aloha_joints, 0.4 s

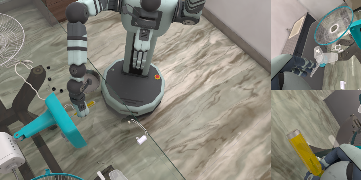R joints 120 15 16 77 15 -29 -63, 581 -242 52, -21 -34 -92, 67 63 -39, 0, tips 13 33 103, 15 40 103, 5 39 52, -9 36 47. L joints 157 -3 63 73 72 -37 -15, 484 -18 423, 0 0 -100, -100 0 0, 81, tips 13 10 103, 18 -89 104, 3 -89 105, -11 -90 102. Torso joints 636. Camera 1059 -27 1133, -51 3 -86, -13 99 11
[2.735, -0.060, 1.098, 1.265, 1.250, -0.640, -0.266, 1.00, 0.013, 0.010, 0.103, 0.018, -0.089, 0.104, 0.003, -0.089, 0.105, -0.011, -0.090, 0.102, 2.096, 0.261, 0.271, 1.349, 0.264, -0.513, -1.098, 0.00, 0.013, 0.033, 0.103, 0.015, 0.040, 0.103, 0.005, 0.039, 0.052, -0.009, 0.036, 0.047, 0.636]

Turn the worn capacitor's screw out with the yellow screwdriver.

[2.734, -0.063, 1.097, 1.262, 1.250, -0.641, -0.268, 1.00, 0.013, 0.010, 0.103, 0.018, -0.089, 0.104, 0.003, -0.089, 0.105, -0.011, -0.090, 0.102, 2.140, 0.500, 0.303, 1.552, 0.075, -0.224, -1.147, 0.00, 0.016, 0.061, 0.089, 0.020, 0.018, 0.089, 0.005, 0.038, 0.053, -0.009, 0.036, 0.047, 0.636]
